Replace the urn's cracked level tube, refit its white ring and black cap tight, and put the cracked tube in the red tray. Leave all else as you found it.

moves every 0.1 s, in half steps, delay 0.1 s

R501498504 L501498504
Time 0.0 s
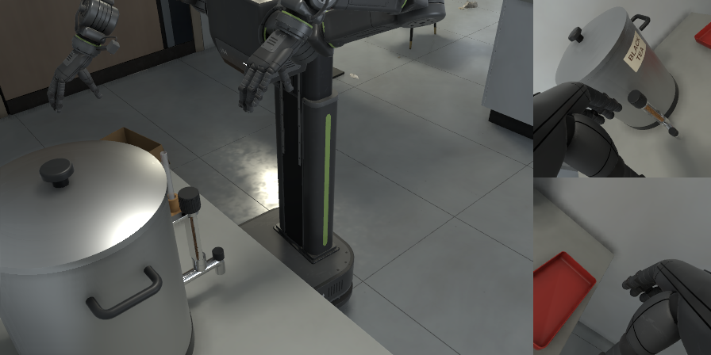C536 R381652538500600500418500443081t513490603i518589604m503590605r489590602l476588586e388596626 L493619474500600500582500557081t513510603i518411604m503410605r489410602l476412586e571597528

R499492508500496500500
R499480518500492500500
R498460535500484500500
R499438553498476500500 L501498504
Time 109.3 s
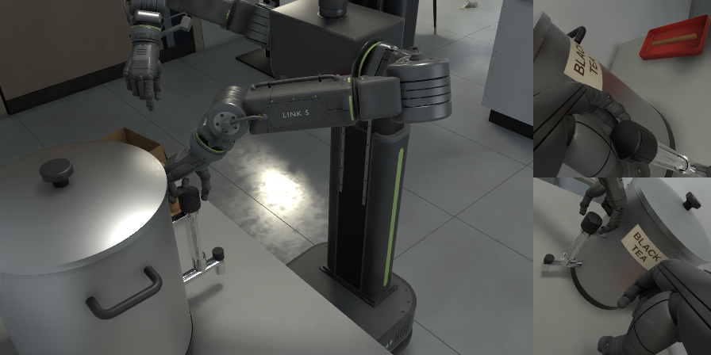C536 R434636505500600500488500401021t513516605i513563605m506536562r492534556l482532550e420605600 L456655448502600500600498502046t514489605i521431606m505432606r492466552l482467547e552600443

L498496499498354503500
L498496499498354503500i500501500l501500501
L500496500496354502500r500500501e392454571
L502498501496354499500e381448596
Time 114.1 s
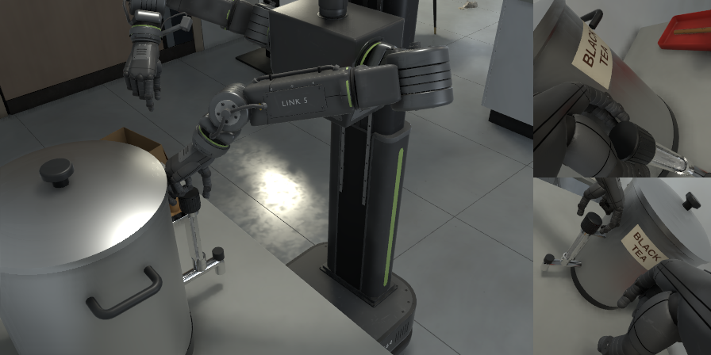C536 R434636505500600500488500401021t513516605i513563605m506536562r492534556l482532550e420605600 L456655449502600501597498522047t513490605i520430606m505431606r492465550l482466545e552598444

L498496499498354503500i500501500
L498498499496354502500r500500502l500500502e397450565
L500498500496354499500l500500501e383448587
L500496503496358499500t500497500i500502500m500503500l500500502e379452602
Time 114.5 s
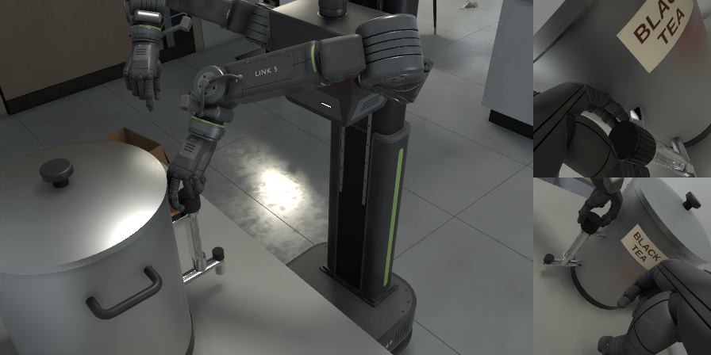C536 R434636505500600500488500401021t513516605i513563605m506536562r492534556l482532550e420605600 L456655449500600502550498587047t513491605i520431606m505431606r492466555l482467548e541590451

L500494503496380499500t500495500i500505500m500505500
L500494503496412499500m500505500e424488565
L503496502498464499500t500496500i500505500m500506500
L504498501498516499500t500496500i500506500m500506500
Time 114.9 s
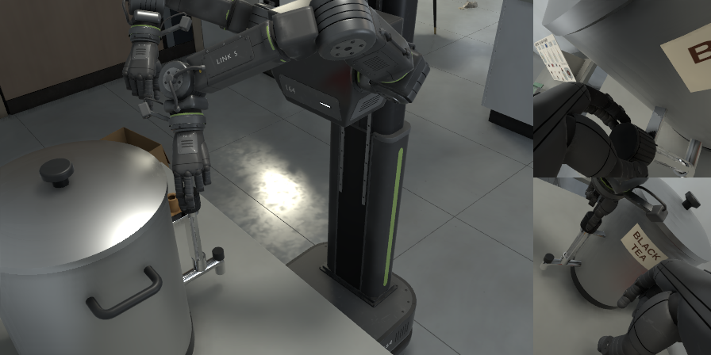C536 R434636505500600500488500401021t513516605i513563605m506536562r492534556l482532550e420605600 L455655449500600500491500600040t513487605i520435606m505435606r492466555l482467550e525584465

L504500501500570500500t500496500i500506500m500506500e545490476
L503500502500608500500t500496500i500503500m500500499e580506443
L502500504500632500500t500496499m500502499e604542408
L503500502500640500500t500490498i500505499m500505498r500500498l500500498
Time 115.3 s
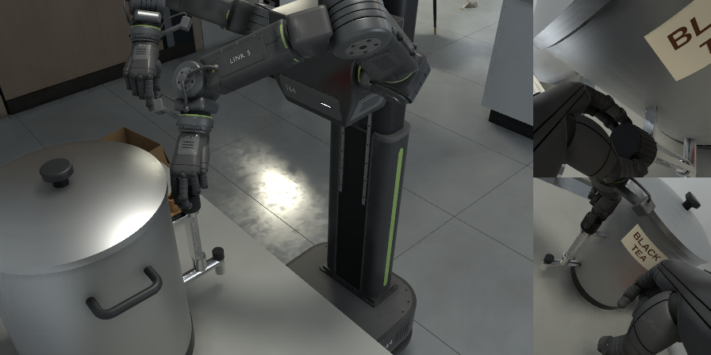C536 R434636505500600500488500401021t513516605i513563605m506536562r492534556l482532550e420605600 L455655449500600500527500596034t513485605i520438606m505438606r492466555l482467550e530582463

L504500501500644500500t500486497i499509498m500510498
L504498501500644503500m500510497r500500497l501500498
L504498501500644503500t500485497i499510498l501499498
L503498500500644503500m500510497r500500498
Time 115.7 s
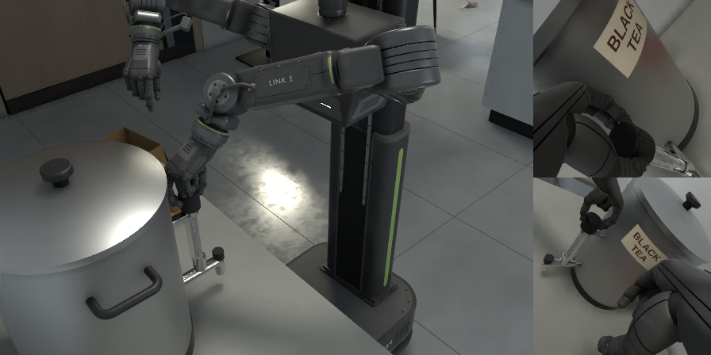C536 R434636504500600500488500401021t513516605i513563605m506536562r492534556l482532550e420605600 L456655449502600500589498545032t513483604i520439606m505438605r492466553l482467548e547593448

L503498500500644503500i499509498r500500498l500500498
L503498500502644504500
L503498500503644502500r500500498l500500498e444580485
L502498501505640504500e419556502
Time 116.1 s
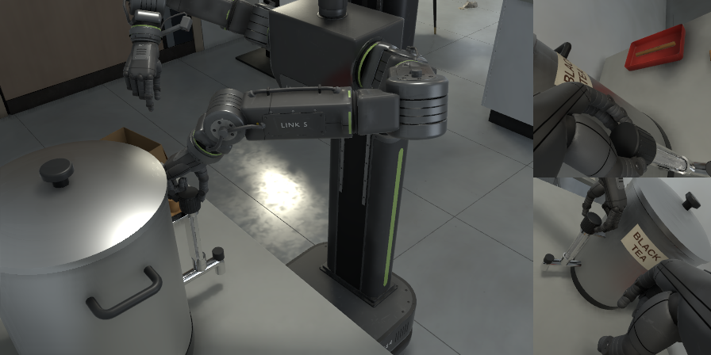C536 R434636505500600500488500401021t513516605i513563605m506536562r492534556l482532550e420605600 L456655449502600498597498475031t514483605i520439606m505439605r492466551l482466546e551608440

L502498501506620502500m500509498r500500498l500499498
L502498501506588502500t498489498i499507499m500507499l500500499
L502498501504536501500t499496500i500502500m500502500r500499500
L503498502501484498500t500501500i500499500m500499500r500500501l500500501
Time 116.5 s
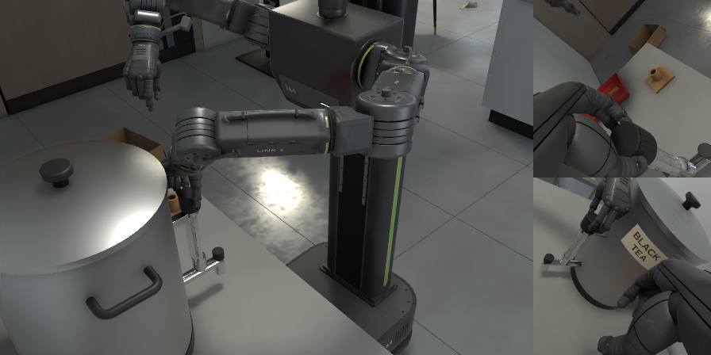C536 R434636505500600500488500401021t513516605i513563605m506536562r492534556l482532550e420605600 L456655449500600499558500419031t515483605i520439606m505439606r492466549l482466544e540616441

L503498502500430500500t500501500i500499500l500500501e550476490
L503498502500392500500t500502500i500498500m500498500
L503500502502370501500t500502500i500498500m500498500e573434502
L502498504502360501500t500505499i499494499m500495499r500500501l500500501
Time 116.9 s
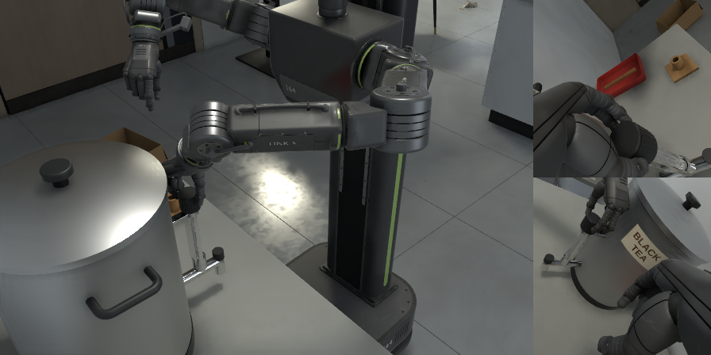C536 R434636505500600500488500401021t513516605i513563605m506536562r492534556l482532550e420605600 L456655448501600499583498444036t515485605i521436606m505437606r492466550l482466545e545613440

L502496504502358504500t499505499i499493499m500494499r500500503
L502496507500358503500t499504500i499495500r500500503l500500502e497410540
L502496504500356503500t499502500i500499500m500498500r500500503e470436537
L500498503499356504500t499501500r500500503
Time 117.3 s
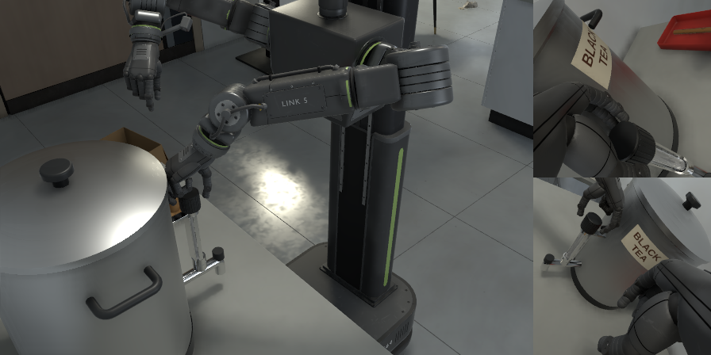C536 R434636505500600500488500401021t513516605i513563605m506536562r492534556l482532550e420605600 L456655449502600500599498512047t514490604i520430605m505431605r492466552l482466546e552598444

L498496499498354503500t499500500l501501503
L498496499496354502500e397448565
L500496500496354499500e384446585
L502496501496358499500t500497500i500503500m500503500e380450600
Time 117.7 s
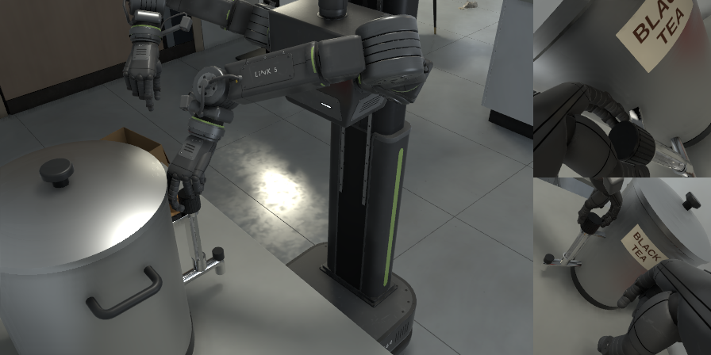C536 R434636505500600500488500401021t513516605i513563605m506536562r492534556l482532550e420605600 L456655449500600502549498587047t513491604i520431605m505431605r492466555l482467550e541590451

L502496501496380499500t500495500i500505500m500505500
L502494501496408499500t500495500i500505500m500505500e421486569
L503496502497444498500t500495500i500505500m500505500
Lt500496500i500505500m500505500
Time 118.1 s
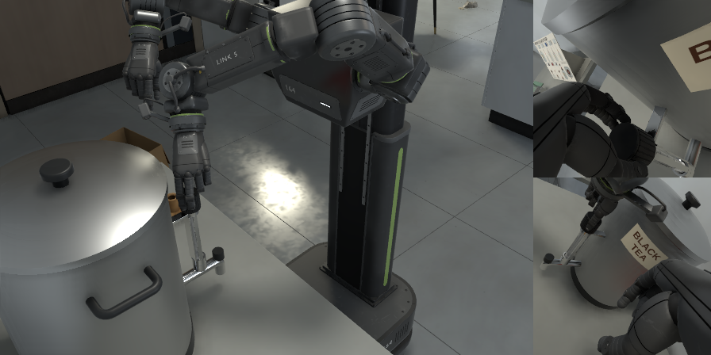C536 R434636505500600500488500401021t513516605i513563605m506536562r492534556l482532550e420605600 L455655449500600500486500599038t513486604i520436605m505436605r492466555l482467550e525584465

Lt500496500i500505500m500505500
L504500501500498500500t500496500i499500500m500500499
Li499502500m500502499
Lt500491498i499504499m500505498r500500498l500500499
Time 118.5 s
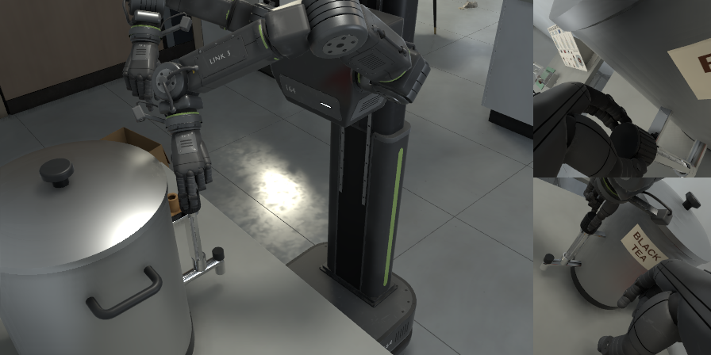C536 R434636505500600500488500401021t513516605i513563605m506536562r492534556l482532550e420605600 L456655449500600500479500598034t513484605i520438605m505437605r492466555l482467550e522583468

L502498501500510500500t501482495i499510497m500510497l500500498
L503500500500528500500t503471490i499517496m499516495r500500497
L504498501500552500500t503467487i498519495m499518494l501500498
L504498501500574500500t503466486m499519493r500500498l501500498e552490471
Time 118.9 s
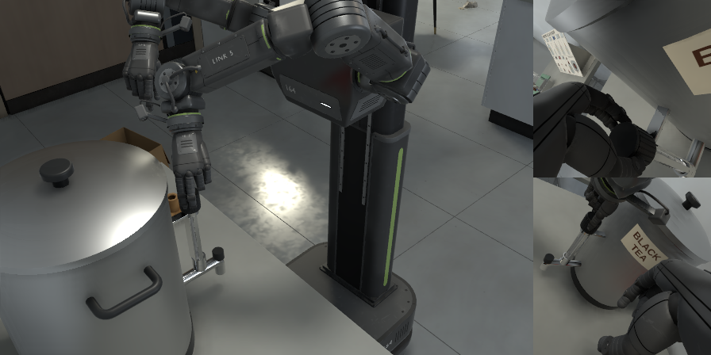C536 R434636505500600500488500401021t513516605i513563605m506536562r492534556l482532550e420605600 L456655449500600500488500599030t514482604i520439605m505439605r492466553l482467548e523583467

L502498501500586500500t503465486i498519495r500500498
L503500502500594500500r500500498l500500498e574520438
L503498502502596501500i498519494r500500498l500500498e580548420
L503498500502596501500
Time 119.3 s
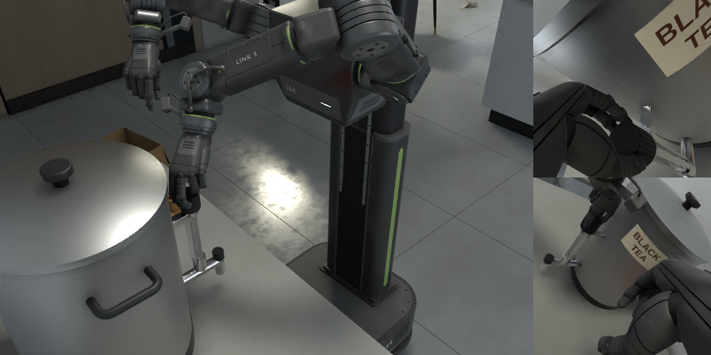C536 R434636505500600500488500401021t513516605i513563605m506536562r492534556l482532550e420605600 L456655449501600500536500593029t514481604i521439605m504439605r492467550l483467546e533583461

L503498500500596503500r500499498l500500498
L502498501499596502500
L502498501499596502500
L502500501499596502500t500465485r499499499l500499499
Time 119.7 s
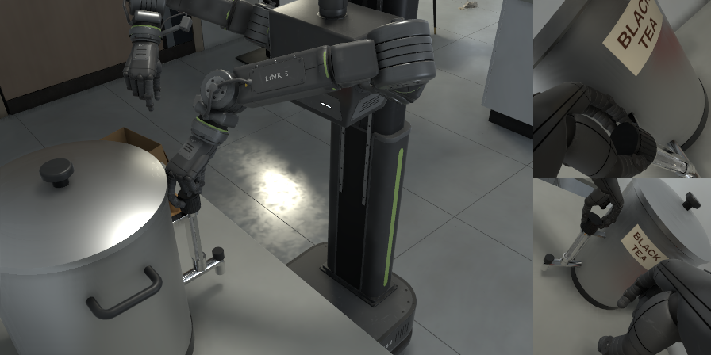C536 R434636505500600500488500401021t513516605i513563605m506536562r492534556l482532550e420605600 L456655449501600500580499560029t515482604i520440605m503440605r492466548l482467544e546591449

L502498501499596502500
L502498501499596502500m502516494
L502498504499586502500e509556474
L502498504500490500500t493466485i499520494r500499499l500499500
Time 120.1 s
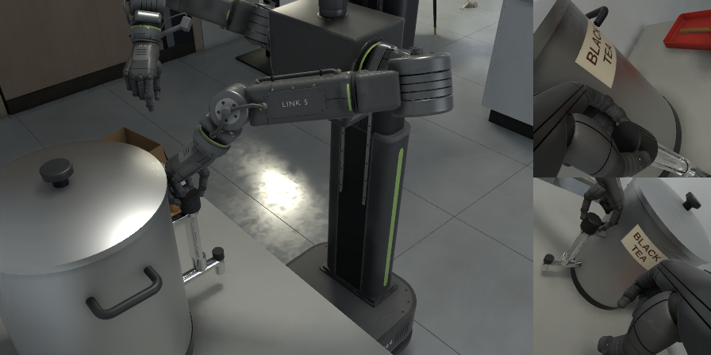C536 R434636504500600500488500401021t513516605i513563605m506536562r492534556l482532550e420605600 L456655448501600500599499510028t521481604i519439605m504441605r491465548l482466543e552600443

Lt489466486
hold
hold
Lt493466485i498518494
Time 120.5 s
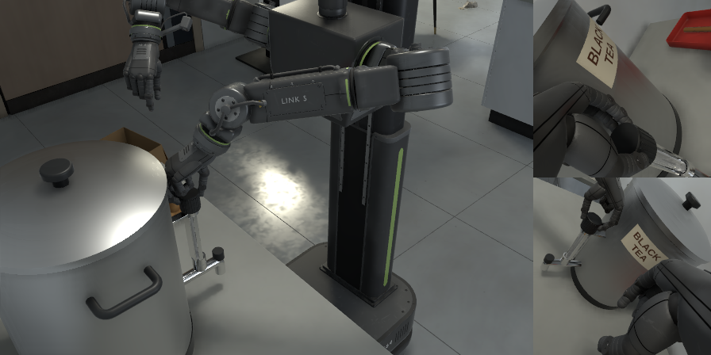C536 R434636505500600500488500401021t513516605i513563605m506536562r492534556l482532550e420605600 L456655449501600500598499520029t517481604i520440605m505439605r491464547l482465543e552599443

Lt496472490i498515496m500514495
L502498501t497489498i499506499m500506499
Lt500501500i500499500m500499500
L502496501499490502500i500499500m500499500
L503496500499472502500t500501500i500498500m500498500
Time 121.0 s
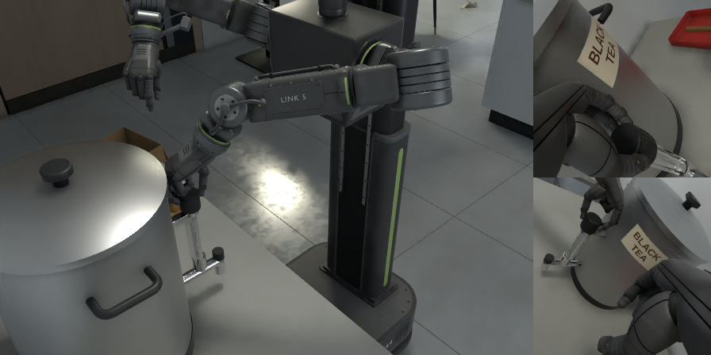C536 R434636505500600500488500401021t513516605i513563605m506536562r492534556l482532550e420605600 L456655449501600500598499521031t517483605i521439605m505439606r491464547l482465543e552598444

L502496501499436502500t499501500i500498500m500498500
L502496501499402502500t495496499i499503499m500503499r500502508l501502507
L500498500499402502500t497484497i498509499m500508498r500502507l501502506
L500496500498424503500t499474493i498514497m500514496r500501503l500501503
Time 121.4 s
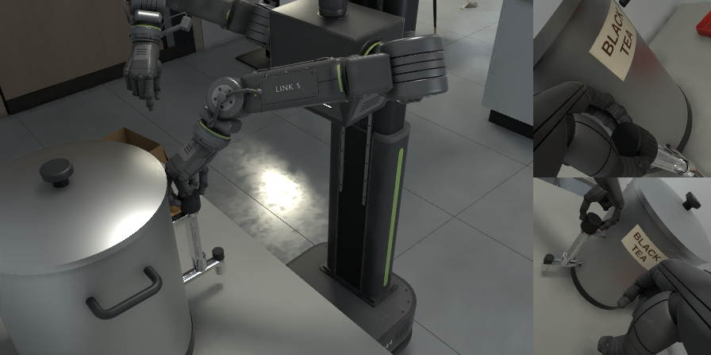C536 R434636505500600500488500401021t513516605i513563605m506536562r492534556l482532550e420605600 L456655449501600501587499549035t516484604i521437605m505437606r491465548l482466544e549594447

L501498498499454502500t503466488i498517496m500517494r500500498l500500498
Lt507463485i497517495m499518493
L504500498500494500500t510464485r500500498l501499498
L504502498500502500500r500500498l501499498
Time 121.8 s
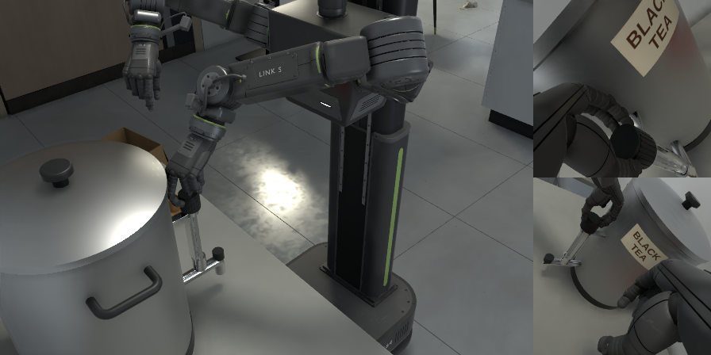C536 R434636505500600500488500401021t513516605i513563605m506536562r492534556l482532550e420605600 L455655449500600500566500575030t509482604i522441605m506439605r492466551l482467547e543590450

L504502498500506500500t511464484r500500498
L504502498500506500500
L502502497500510500500t512464484r500499498l500500498
L502502497500514500500
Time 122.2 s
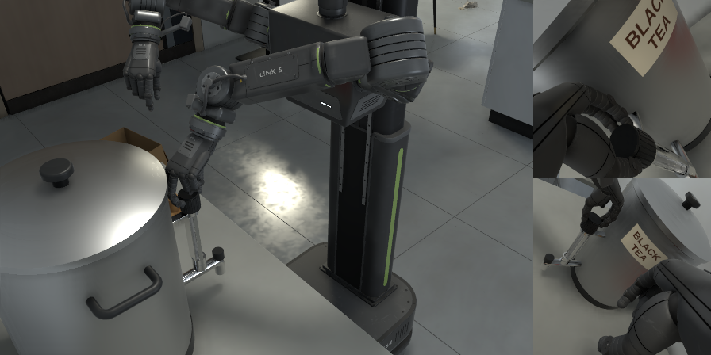C536 R434636505500600500488500401021t513516605i513563605m506536562r492534556l482532550e420605600 L455655449500600500567500574029t510482604i521441605m504439605r492466549l482466544e543591450

L502502497500520500500
L502502497500526500500
L502502497500530500500t511464484i497517494r500499499l500499500
L501502498500532500500
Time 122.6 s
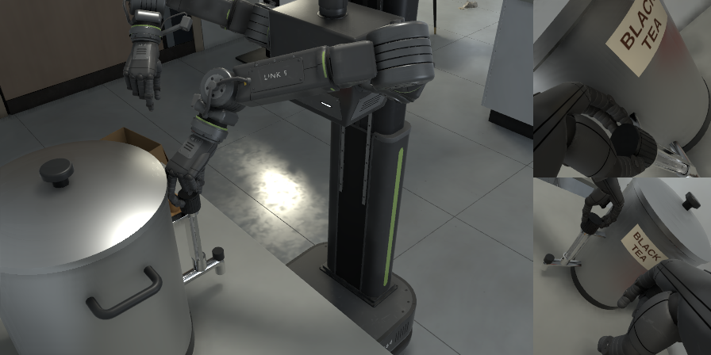C536 R434636505500600500488500401021t513516605i513563605m506536562r492534556l482532550e420605600 L456655449500600499575500567029t513482604i520440605m504440605r492465548l482466543e546592448

L501502498500532500500e514512491
L502502501500532500500t506464484m501514494
L502502501500532500500
L500502503500532500500t502464485i498519495m501514495
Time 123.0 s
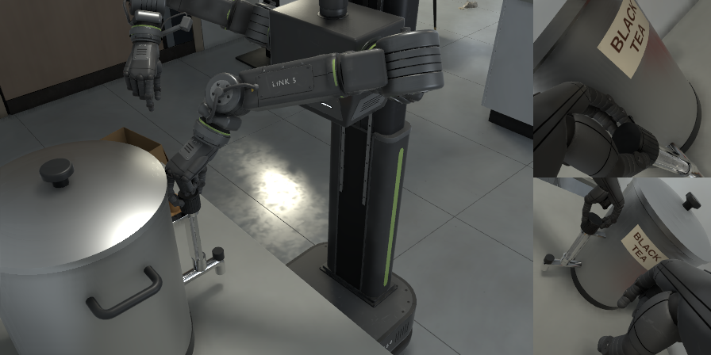C536 R434636505500600500488500401021t513516605i513563605m506536562r492534556l482532550e420605600 L456655448500600499586500552029t519482604i520440605m504441605r492464547l482465543e549594447

L500502503500532500500
L499502504500534500500t498465485i498519494
L499502504500534500500
L499502504500534500500t495466486i498520494
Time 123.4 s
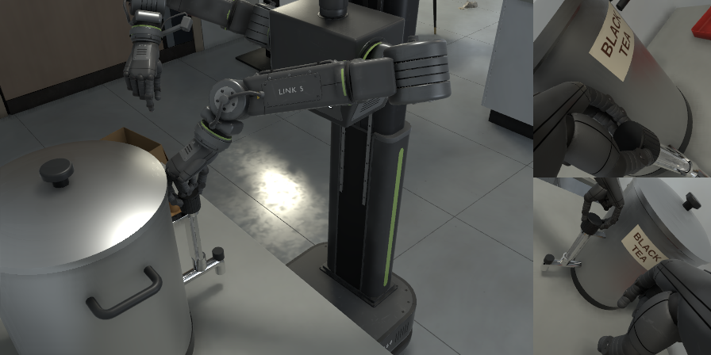C536 R434636504500600500488500401021t513516605i513563605m506536562r492534556l482532550e420605600 L456655448500600499593500538028t523481604i520439605m504441605r492464547l482465543e551597445

L499502504500526500500
hold
Lt491466486
hold
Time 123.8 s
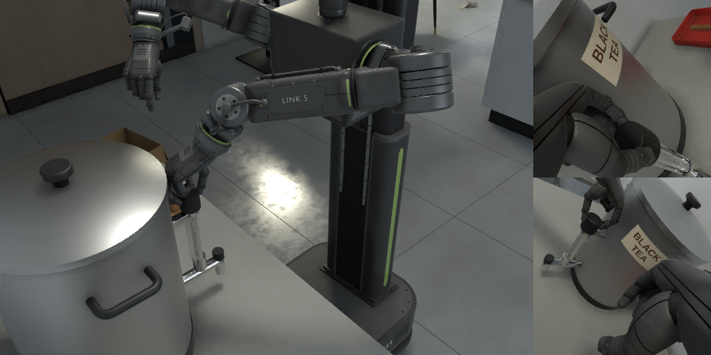C536 R434636504500600500488500401021t513516605i513563605m506536562r492534556l482532550e420605600 L456655448500600499598500522027t525480604i518439605m504442605r492464547l482465543e552600443

Lt489466486
hold
Lt495480494i500511497m501507497
L501500506t499498500i500501500m500501500
Lt500501500i500499500m500499500
L501498506t499502500i500499500m500498500
L501496506t499502500i500498500m500498500
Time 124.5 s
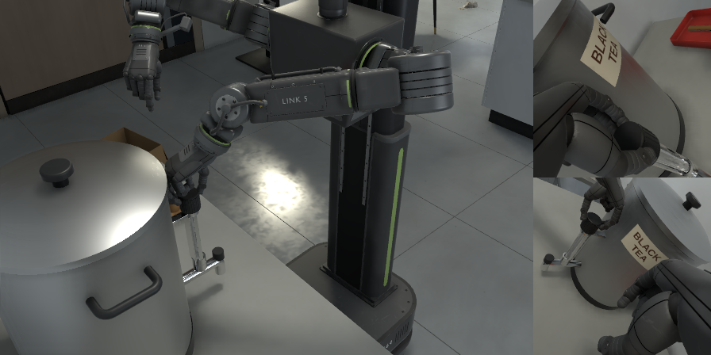C536 R434636504500600500488500401021t513516605i513563605m506536562r492534556l482532550e420605600 L456655448500600499598500521030t526482604i518438605m504441605r492464547l482465543e553600443

Lt500502500i500498500m500497500
L502490501t496509500i500492500m501492500r500501502l500501502
L502478501t492509500i501492500m501490500r500501505l500502505
L510464500t491507500i501494500m501493500r500501504l500501503e509486504
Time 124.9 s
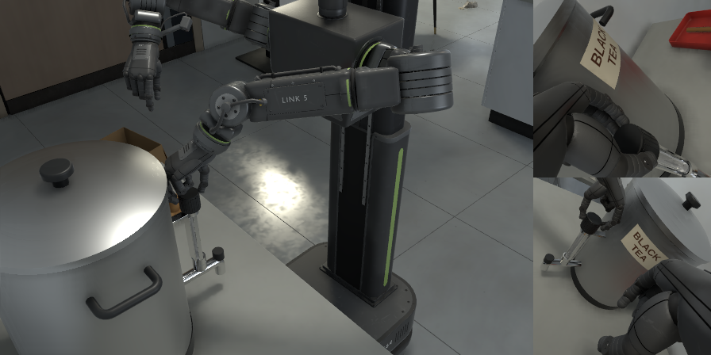C536 R434636505500600500488500401021t513516605i513563605m506536562r492534556l482532550e420605600 L456654448500600499598500520041t523487604i518433605m504435605r492465548l482466544e553600443

L530454500500502500500t492502500i502499500m501498500e528486503
L557452497500504500500i501501500r500500502l500500501e554490501
L587460497500506500500
L608470496500508500500t498500500
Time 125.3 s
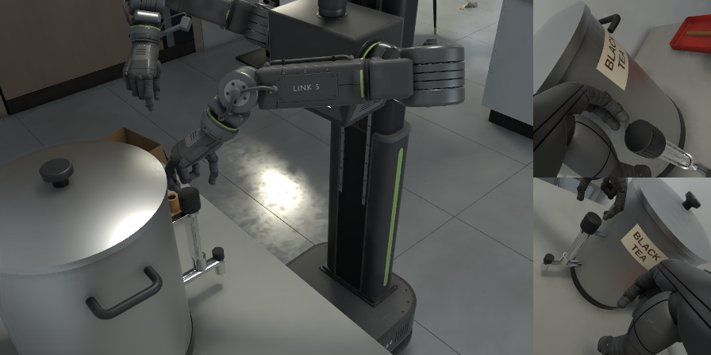C536 R434636505500600500488500401021t513516605i513563605m506536562r492534556l482532550e420605600 L459648448500600499598500520049t514491604i520430605m505430605r492466551l482466546e557598444

L616478495501508498500r500500502l500500501
L606484495501506498500l501500501
L582488497501506498500r500501503l501500503
L553492500
